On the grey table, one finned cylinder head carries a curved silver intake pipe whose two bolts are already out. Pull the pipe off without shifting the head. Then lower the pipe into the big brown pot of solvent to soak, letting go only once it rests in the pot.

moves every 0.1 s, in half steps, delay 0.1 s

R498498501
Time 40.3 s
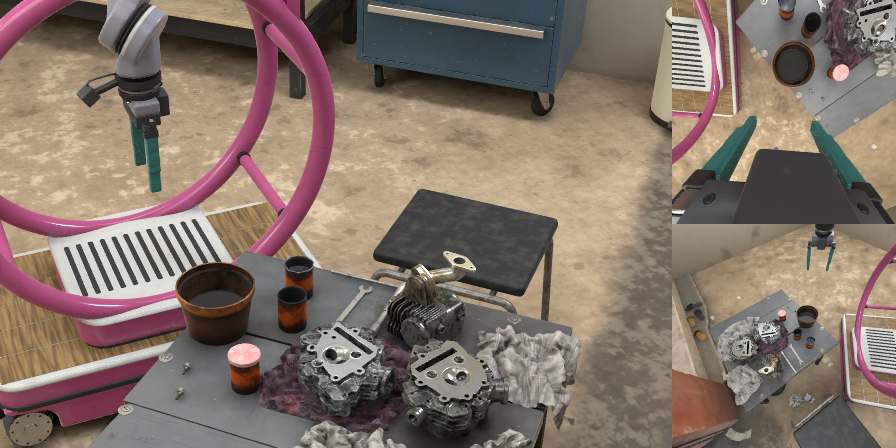C533 R429730638500600500539500408080e436584690

R518502505499500498500
R547508512498502497500
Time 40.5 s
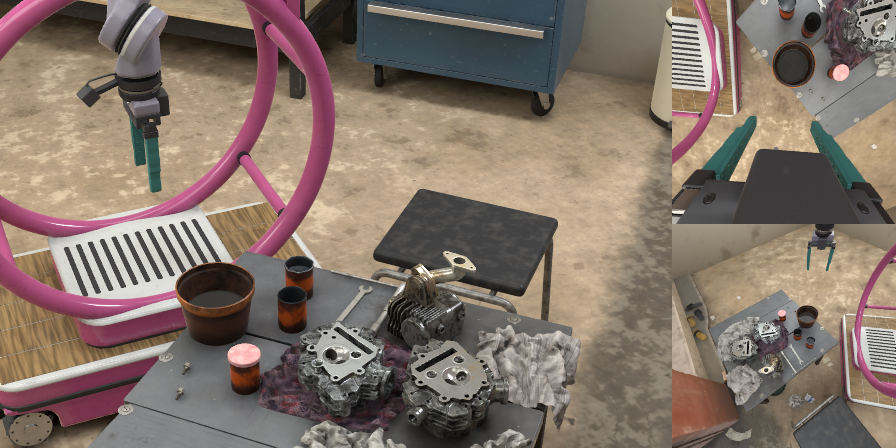C533 R429730638500600500539500408080e436584690

R578514519494506495500
R598518523489510488500
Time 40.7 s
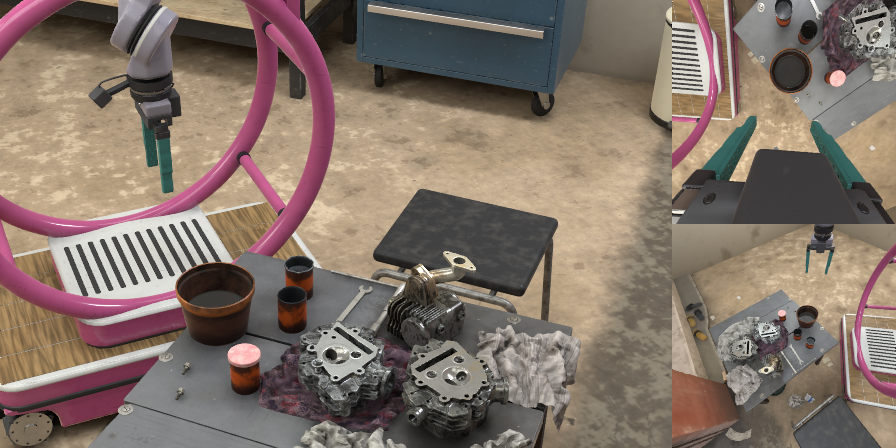C533 R436732640501600499538499408080e438584690

R612520525487512485500
R615520526486512483500
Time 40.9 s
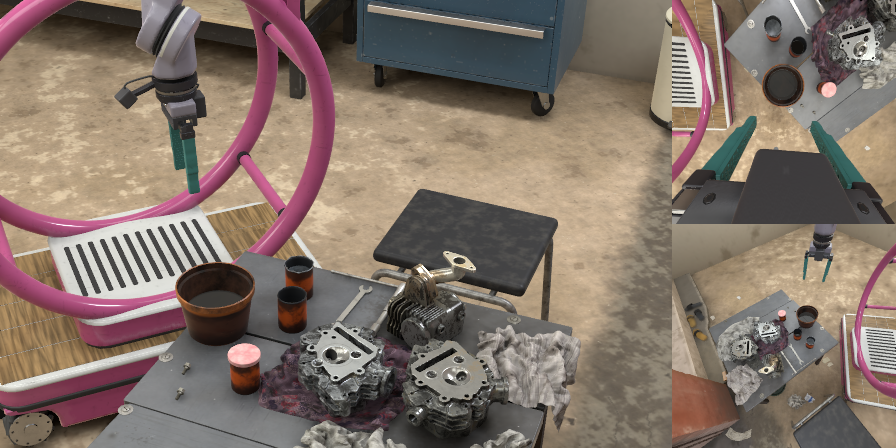C533 R444733641505600496535494407080e441584690

R619522525485512481500
R615522526485514479468
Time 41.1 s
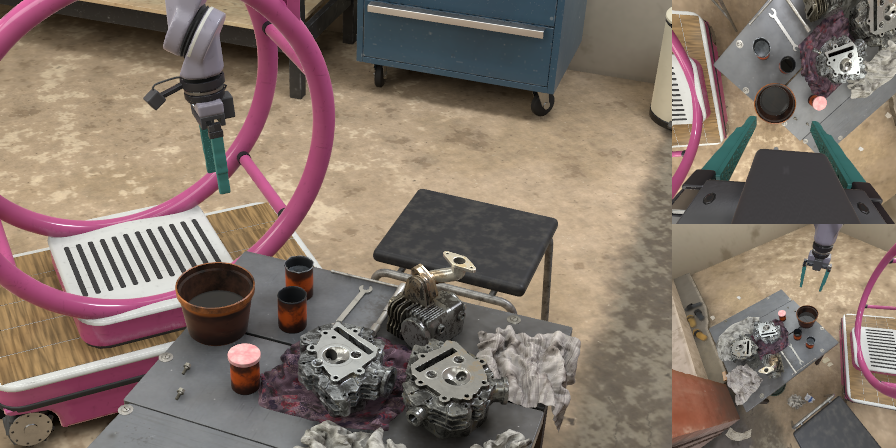C533 R459736645512599489529486405080e443584689

R615520526486514480500
R616520525486514480500
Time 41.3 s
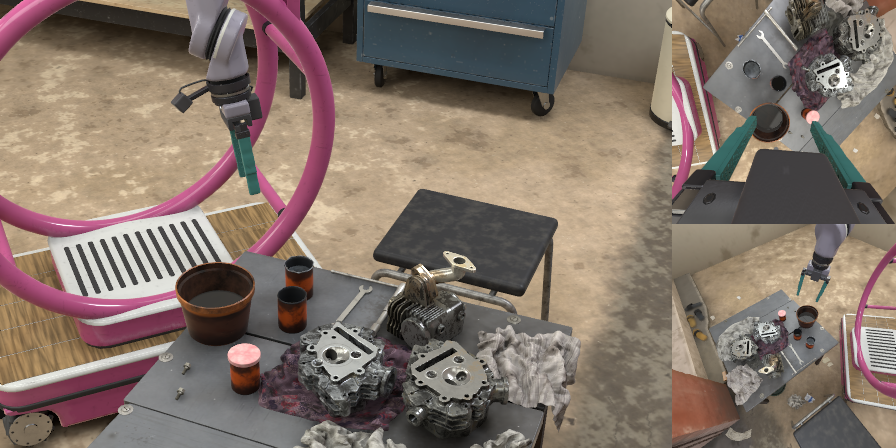C533 R469738647517597485525481405080e444585688

R618524524486512480500
R615524523487512477500e495554475
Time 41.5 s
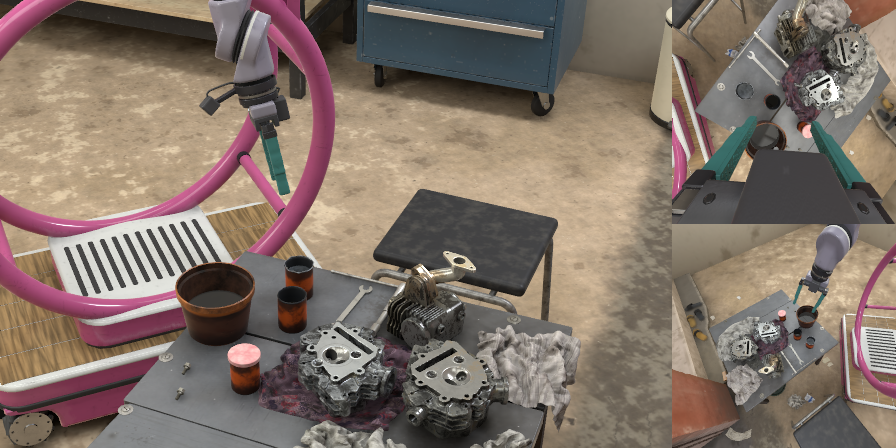C533 R481741649522595479518475405080e445588686

R615524523487512477500e494566473
R614526521487512477500e501574470
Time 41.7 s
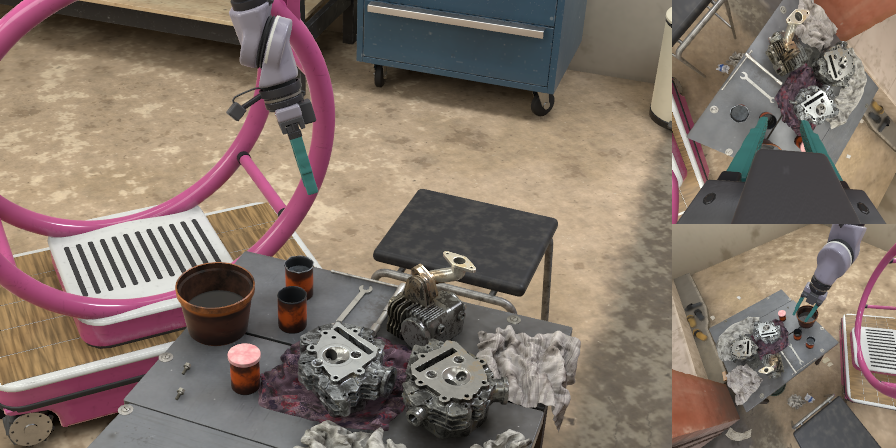C533 R497744652530591472510468406048e446594684

R615528523488512479500e509584470
R614530521490512478500e512592472
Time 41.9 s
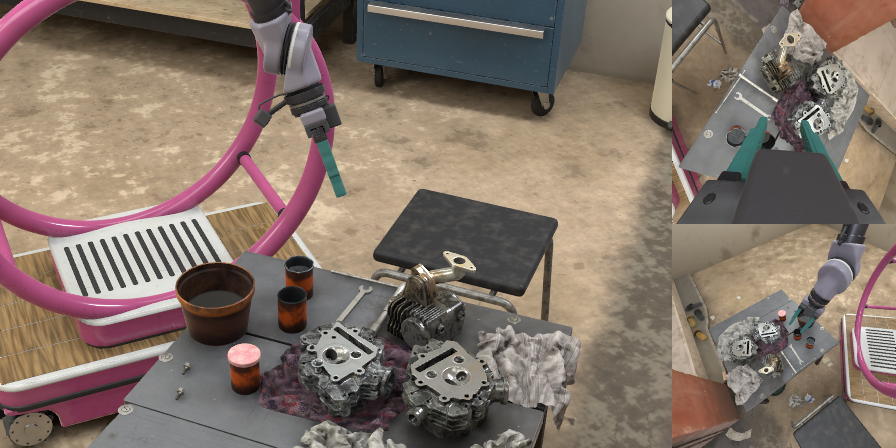C533 R509747654535587467503463407048e447601681

R609534518490510478500
R602538515490508478500
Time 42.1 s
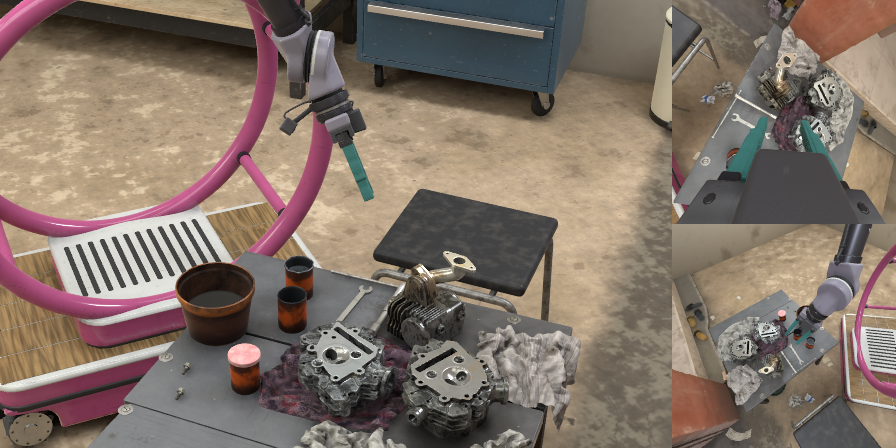C533 R522751656540583462496460408048e448610678

R582540510492506484500e523594484
R556540503494504492500e523574491
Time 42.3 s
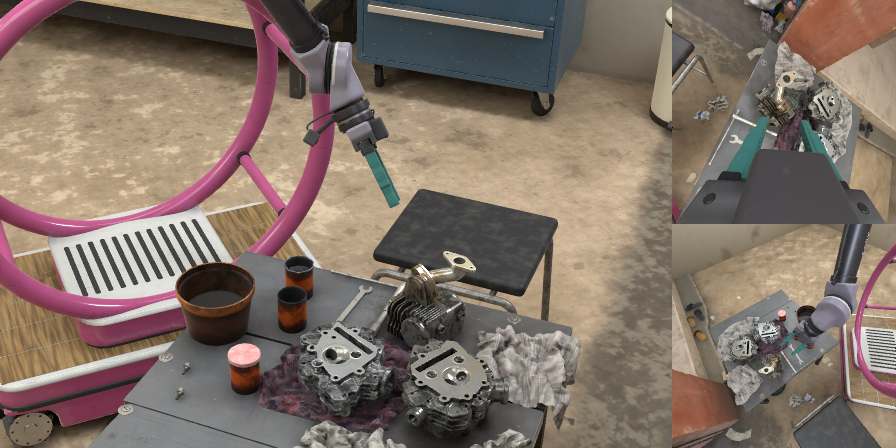C533 R532755657545579458491458410048e451621675

R530528499
hold
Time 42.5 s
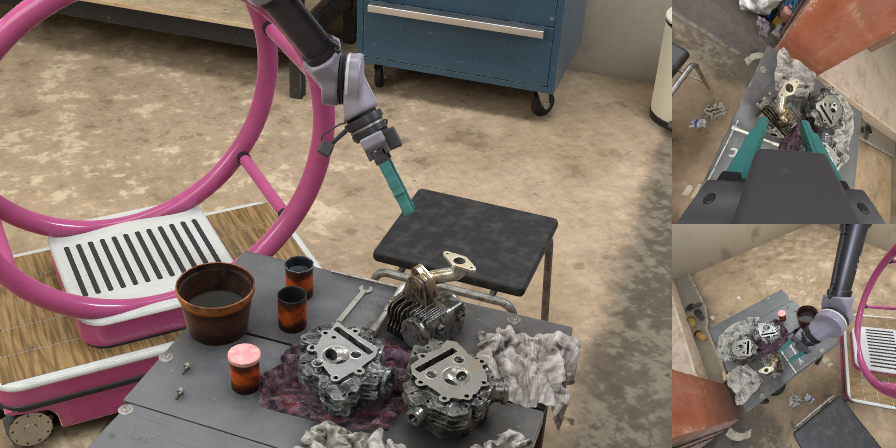C533 R537760657546578457489457411048e454629674

R501500502
hold
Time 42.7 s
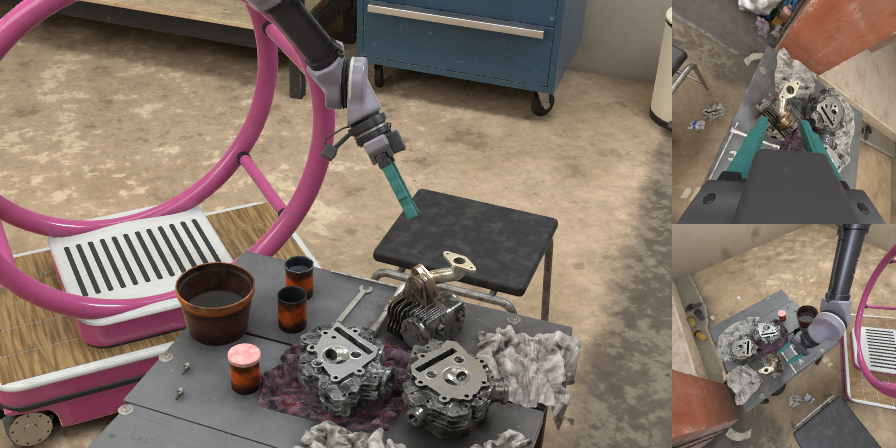C533 R538760657546577456489456411048e455631674

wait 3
R496494501
hold
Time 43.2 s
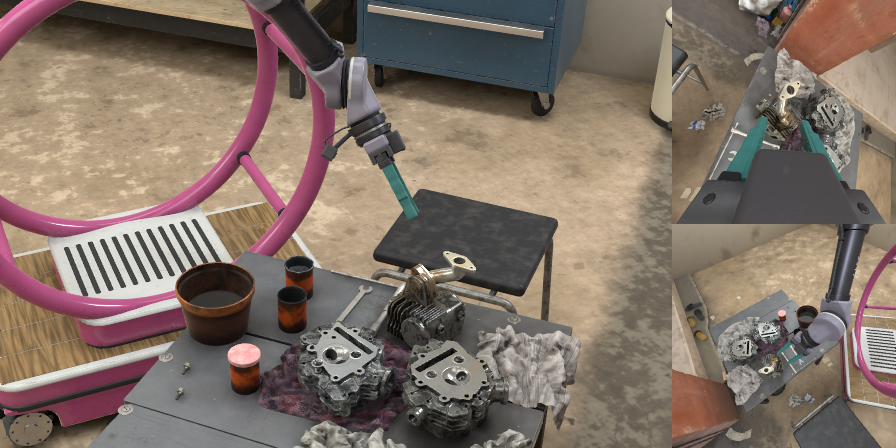C533 R538761657546577456489456411048e455631674

hold
hold
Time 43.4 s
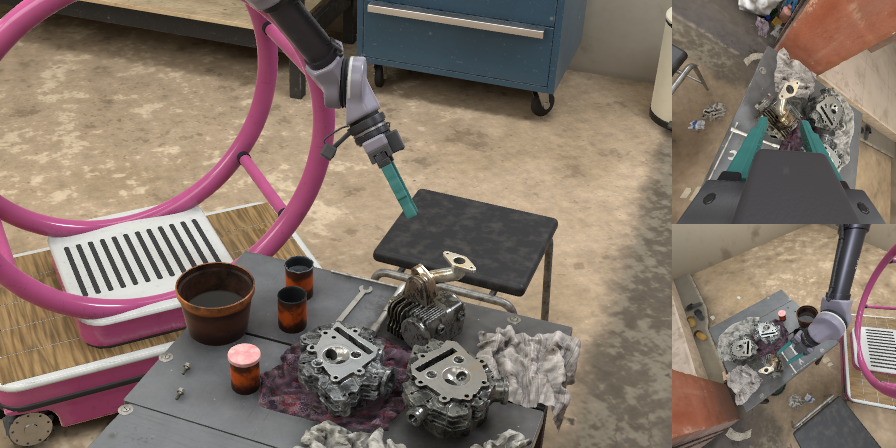C533 R537760657546577456489456411048e455630674

R506520498494500492500
R514542495486500483500
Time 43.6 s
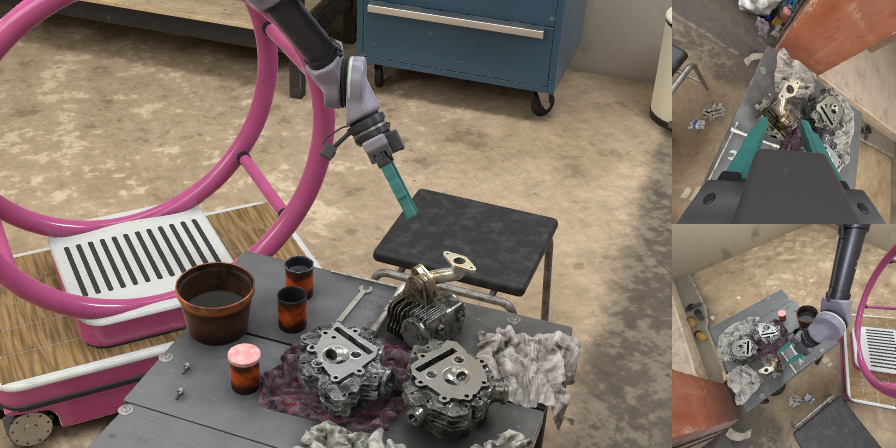C533 R538760657546577456489456411048e455630674

R517552493480500477500e441636509
R520550491476498475500
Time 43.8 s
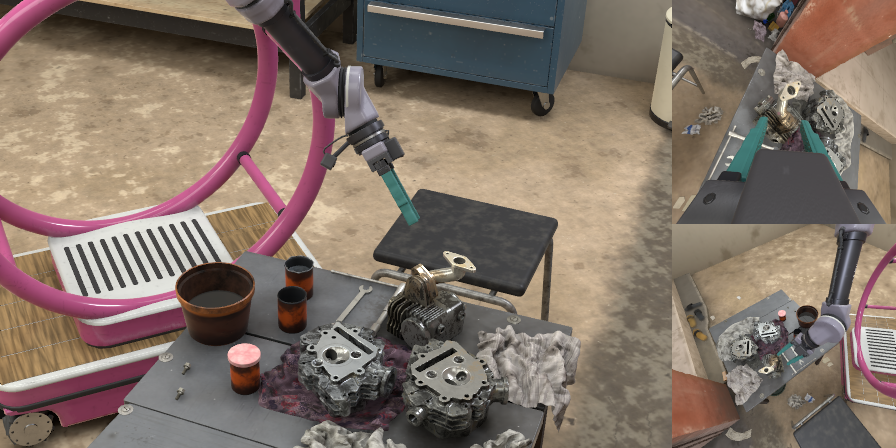C533 R539765656550573453486453413048e451640674

R523548484475498474500
R531546479476498473500
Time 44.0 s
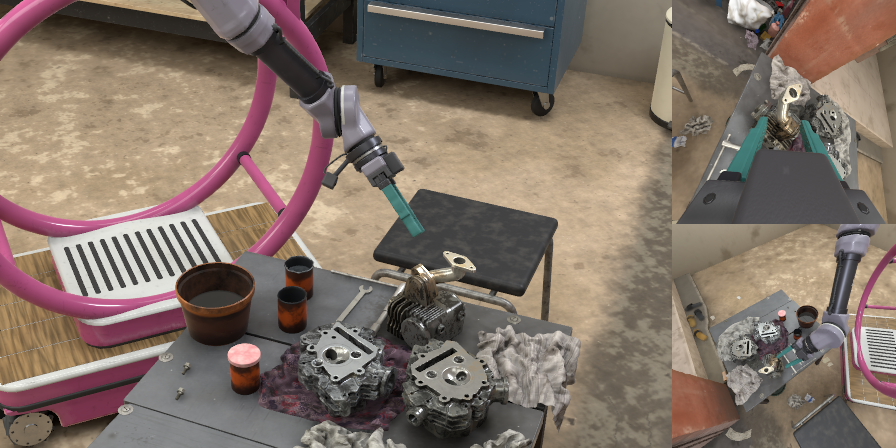C533 R541769656554567449483449416048e445654676

R537542470485500481500e502598528
R542538462e530562516
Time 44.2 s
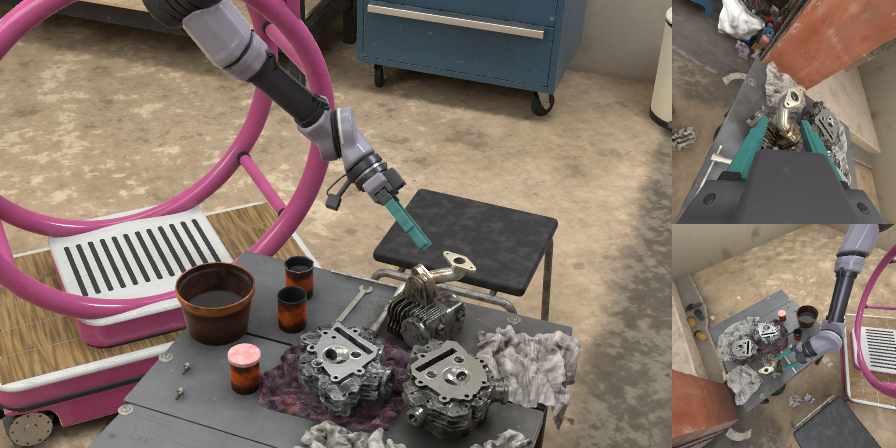C533 R545776653562554443478443421048e442668679

R542532462496500498500
R535526466
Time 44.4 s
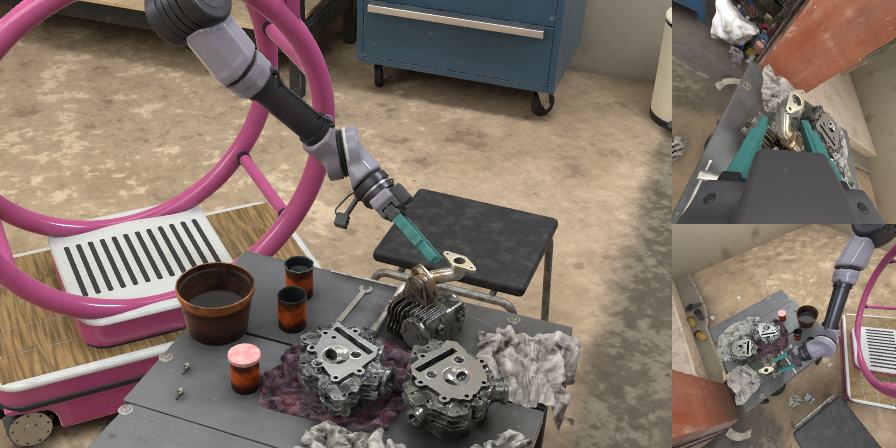C533 R549780649563551442476441423048e445674681

R529520475
R523516480
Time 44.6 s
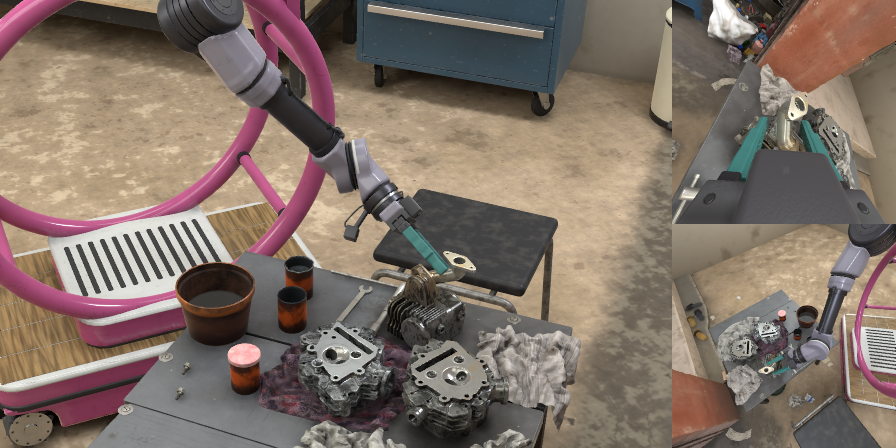C533 R552783646564550441476441423048e450677682

R516510484
R512504489
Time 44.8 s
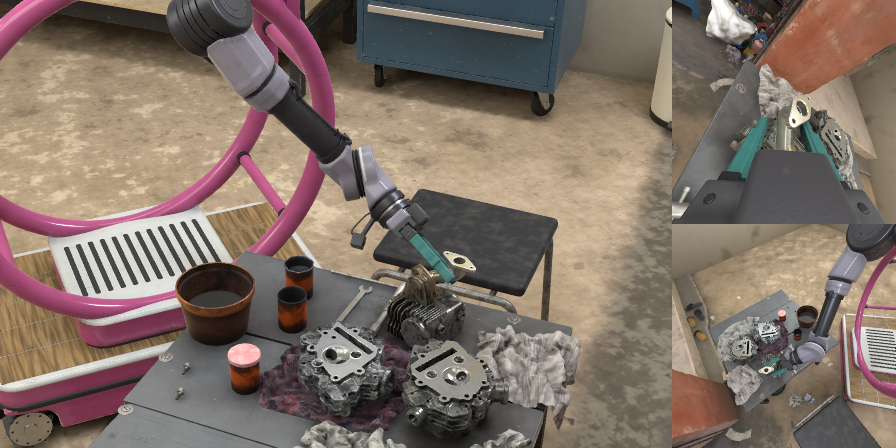C533 R556785643564550441476440423048e453679682

R504502495
hold
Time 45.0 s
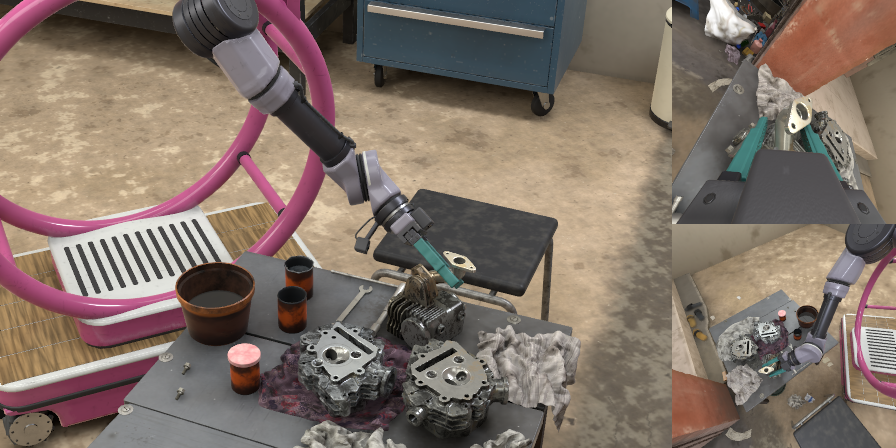C533 R557786641564550441476440423048e455679682

R498498501
R498496501500500500460
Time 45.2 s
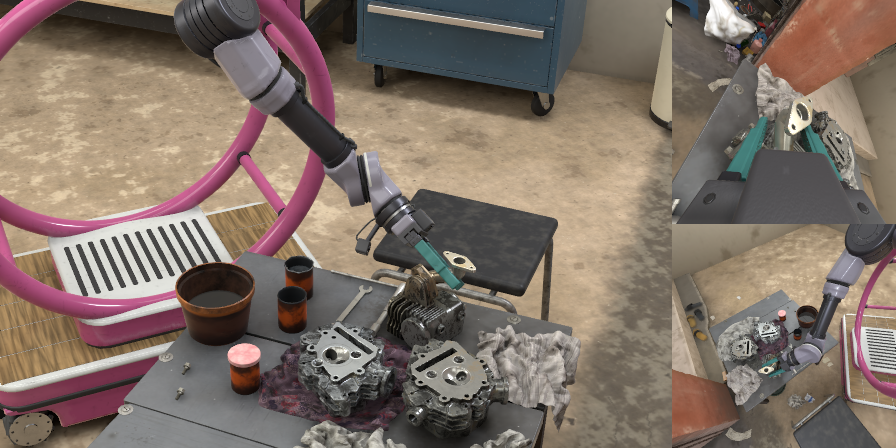C533 R557787641564550441476441423048e455679682

R498496501500500500460
R500498500500500500460
R501498502500500500460
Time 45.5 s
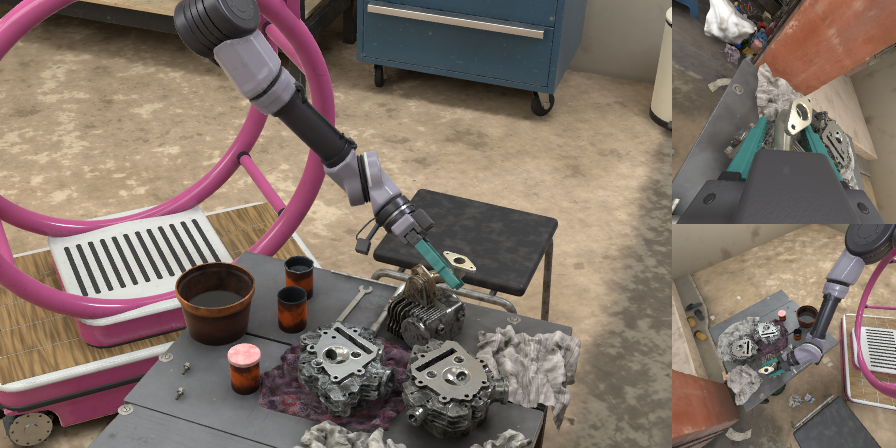C533 R557786641564550441476441423046e455679682

R499498503500500500476
hold
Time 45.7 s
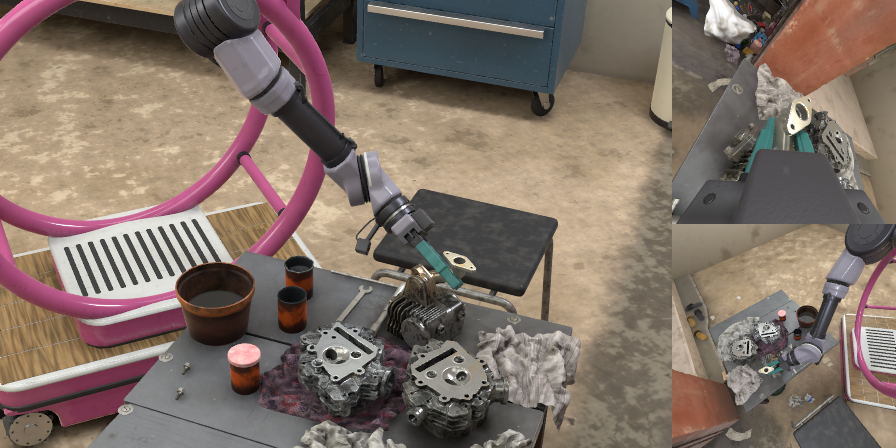C533 R557786641564550441476441423025e455679682

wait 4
R503498505
R505498507
R507498510
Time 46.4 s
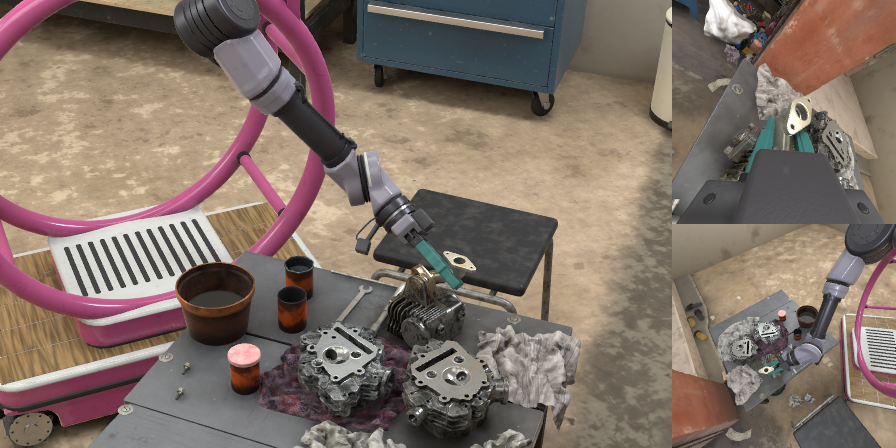C533 R557786641564550441476441423025e455679682

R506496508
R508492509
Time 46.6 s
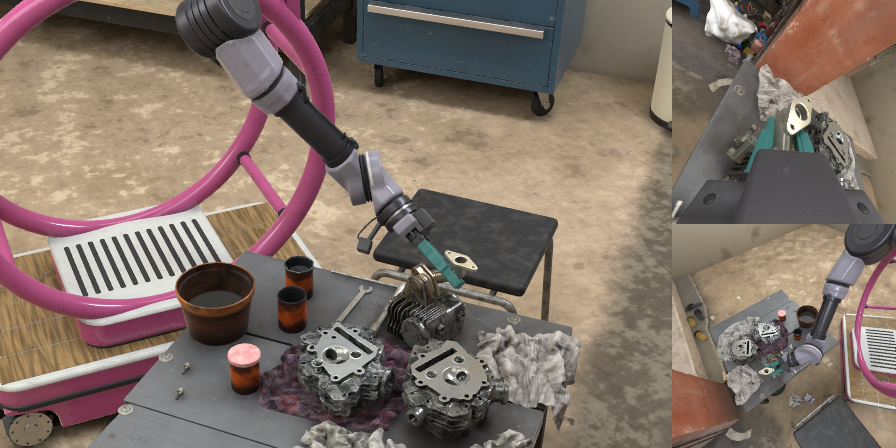C533 R558787642563550441476441423024e456679682

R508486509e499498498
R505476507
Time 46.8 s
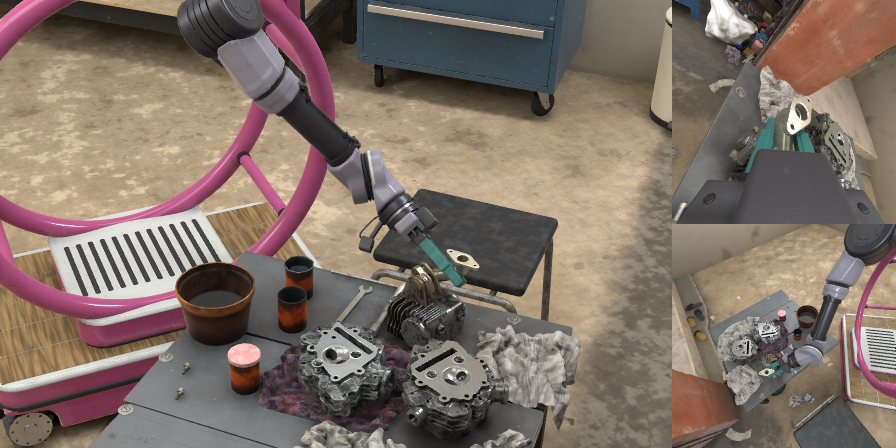C533 R559786643563550441476441423024e457679682

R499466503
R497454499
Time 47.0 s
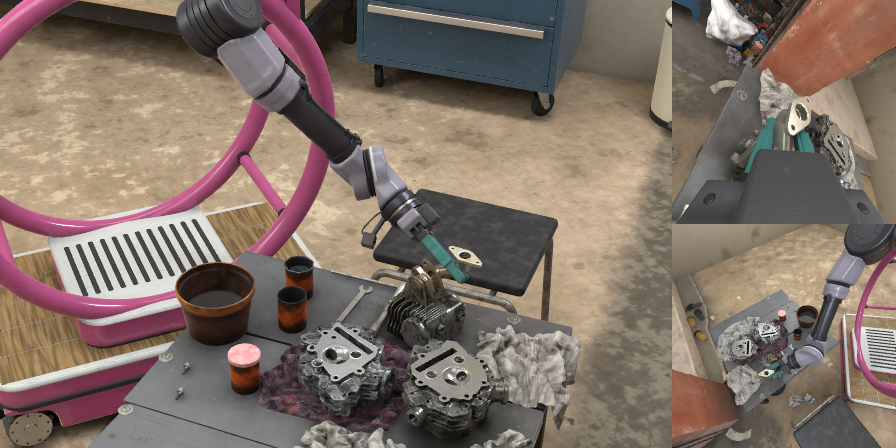C533 R560784644563550441476441423026e456679682

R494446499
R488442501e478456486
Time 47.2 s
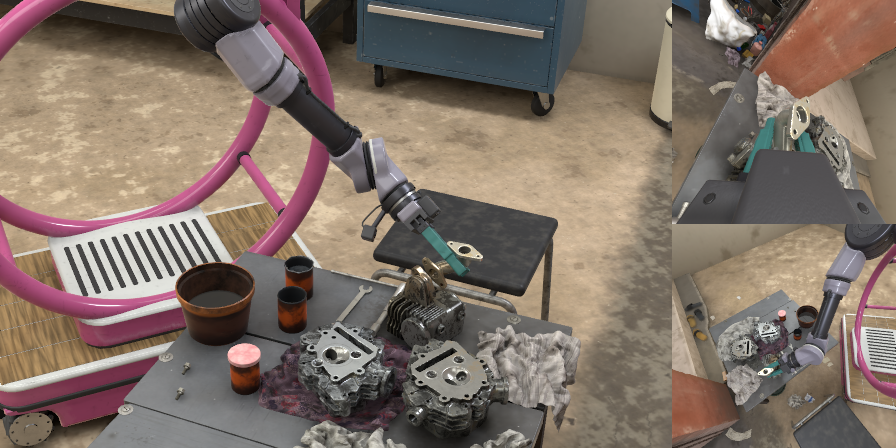C533 R560780644563550441476441423027e455675681

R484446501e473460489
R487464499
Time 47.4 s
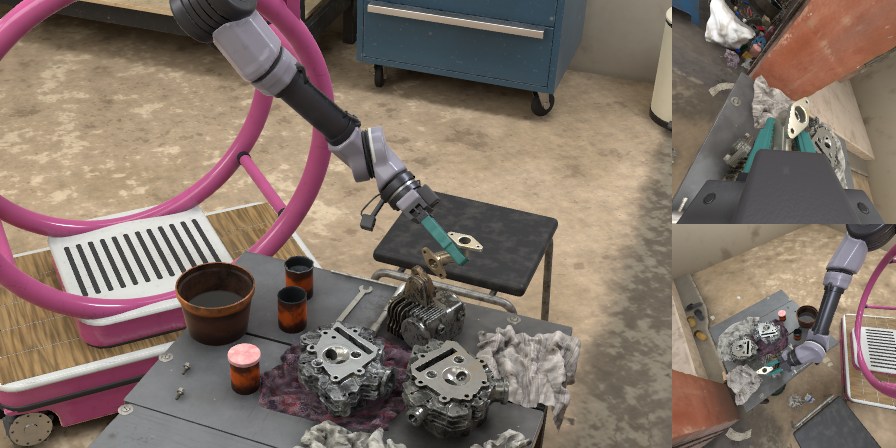C533 R559774644563550441476441423027e453670679

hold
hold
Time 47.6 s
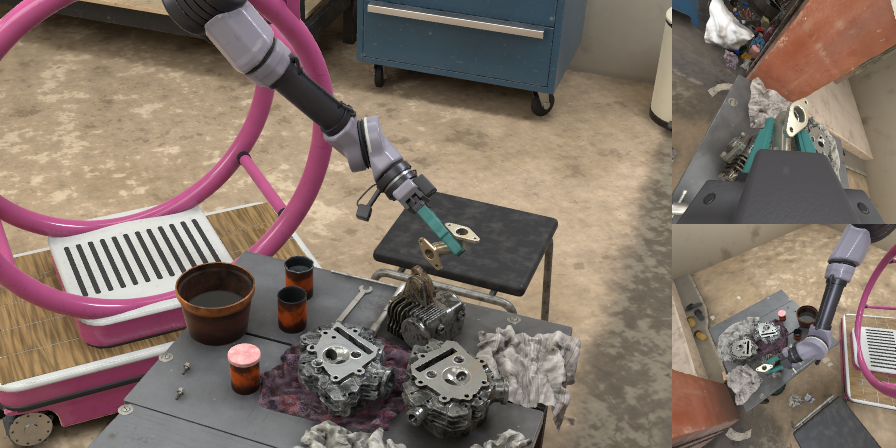C533 R557770644563550441476441423028e451666678

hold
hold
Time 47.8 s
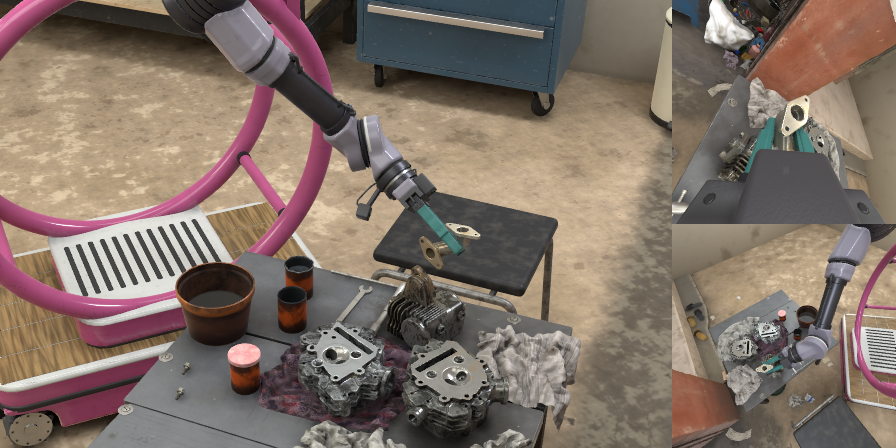C533 R558770644564550441476441423022e451666678

R470484501501500502500
R438472501505500507500
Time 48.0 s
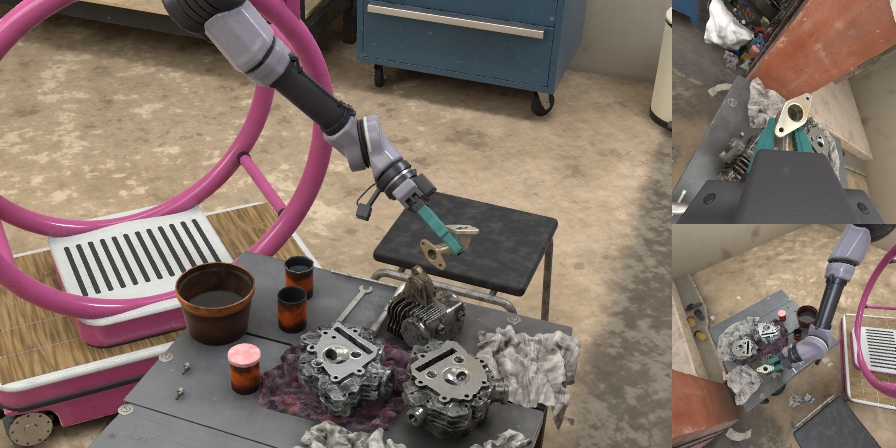C533 R557770644564550441476441423022e451667678

R410468499510502515500e457414486
R399472501517502525500e471390486
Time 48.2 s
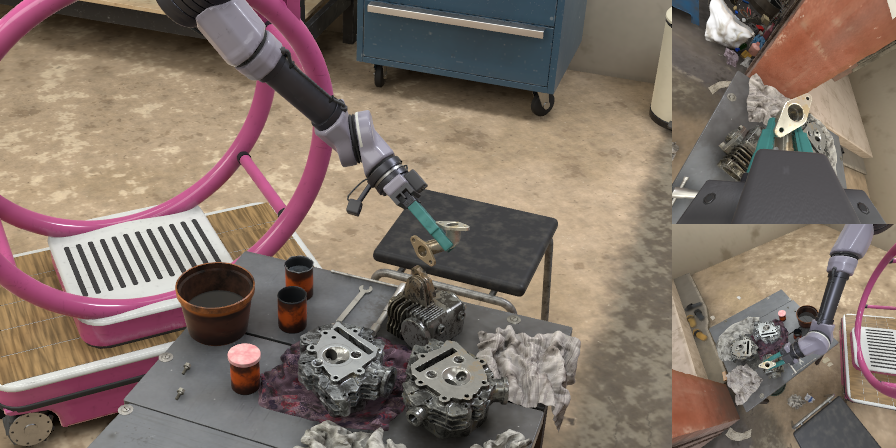C533 R551767644562552442477441423022e447661677

R392478501521500531500e489374488
R389482501523500533500
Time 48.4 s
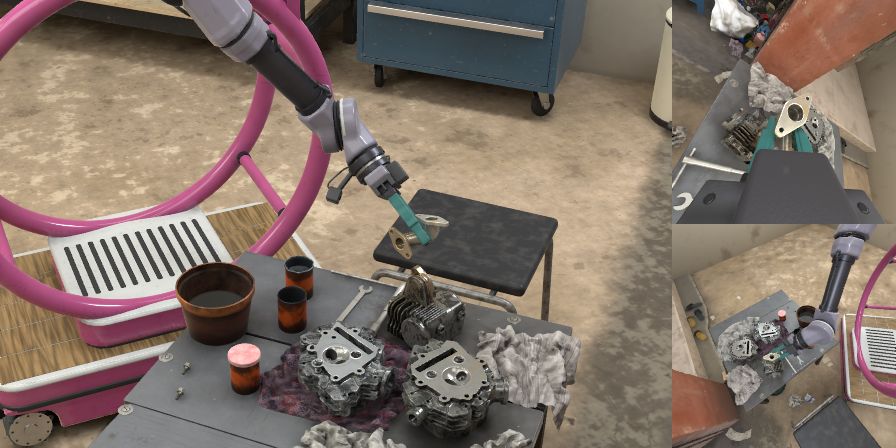C533 R541765644557560445481444419022e443651676

R389490501524500532500
R387494502524502532500
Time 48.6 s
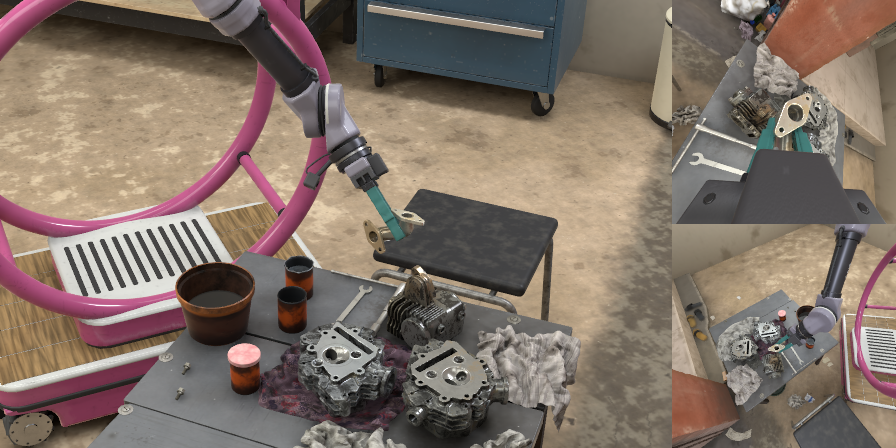C533 R532763644552568449486447416022e443637675

R389500503524502535500e543406507
R389506503524500535500e554420509
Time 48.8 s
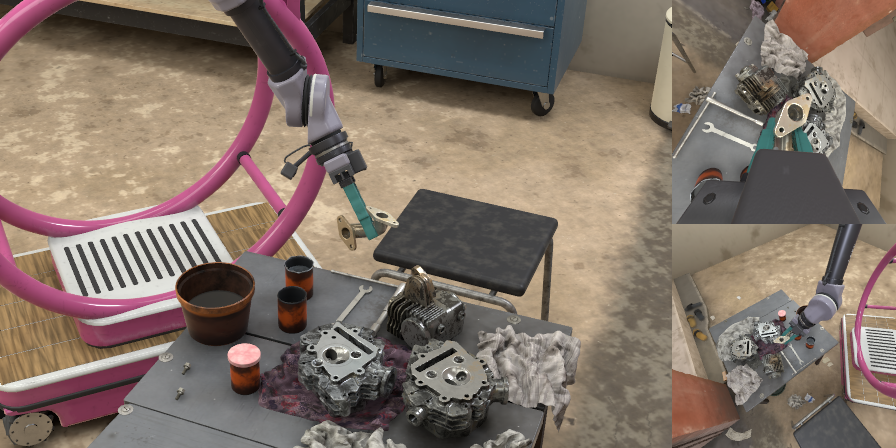C533 R518763644542580456492455411022e446626675

R389510503525500534500e564436509
R387514502525500534500
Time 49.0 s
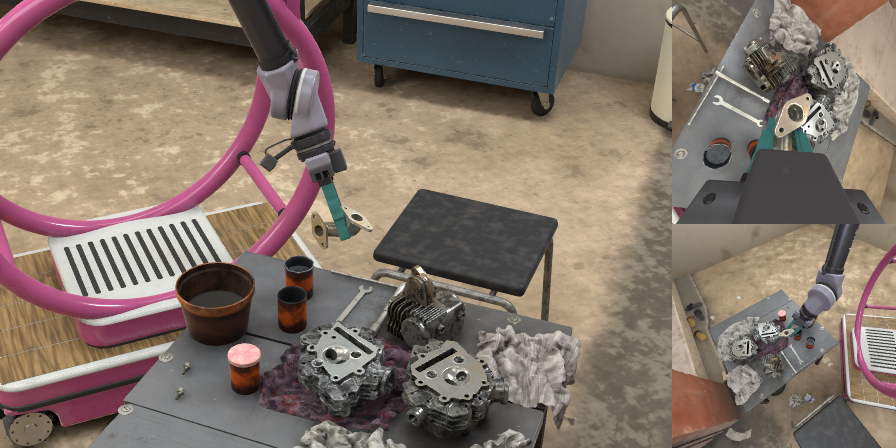C533 R506764645531588463497462407022e450618676

R387516502524500532500
R389520503524500532500
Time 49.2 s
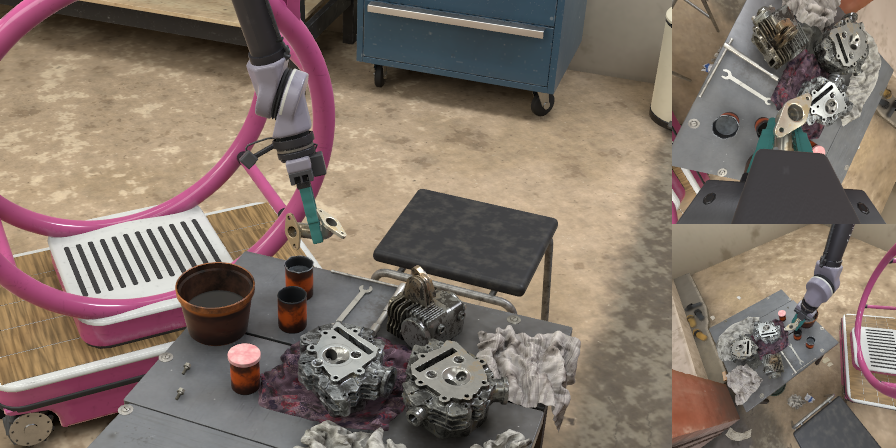C533 R497765645524592469500468405022e456613677

R390524505525500534500
R391526504524500532500
